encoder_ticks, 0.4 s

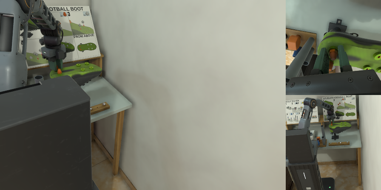R joints 35 28 99 0 53 -55, 443 -268 215, 0 0 -100, 35 -94 0, 24. Torso joints 555. Base. Camera -442 12 689, 57 -60 -57, -65 -75 14
2445,2367,3179,2046,2649,1418,24,555,0,0,2048

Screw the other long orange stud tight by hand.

2444,2365,3182,2046,2644,822,24,555,0,0,2048
